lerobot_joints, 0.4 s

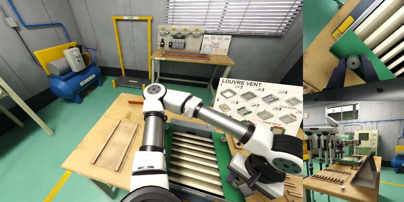R joints -3 99 79 136 76 91 91, 370 -300 84, 1 0 -100, 71 70 0, 33. Torso joints 547. Base. Head 0 39. Camera 256 0 549, 78 0 -63, 0 -100 0
{"j1.pos": -2.7, "j2.pos": 99.1, "j3.pos": 78.6, "j4.pos": 136.0, "j5.pos": 75.9, "j6.pos": 91.3, "j7.pos": 91.1, "grip.pos": 30, "t1.pos": 546.7, "forward.pos": 0.0, "left.pos": 0.0, "turn_left.pos": 0.0, "pan.pos": 0.0, "tilt.pos": 39.0}

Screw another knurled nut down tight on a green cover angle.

{"j1.pos": -4.0, "j2.pos": 105.7, "j3.pos": 81.1, "j4.pos": 135.8, "j5.pos": 73.0, "j6.pos": 84.8, "j7.pos": 36.2, "grip.pos": 30, "t1.pos": 546.7, "forward.pos": 0.0, "left.pos": 0.1, "turn_left.pos": 0.0, "pan.pos": -0.1, "tilt.pos": 39.0}
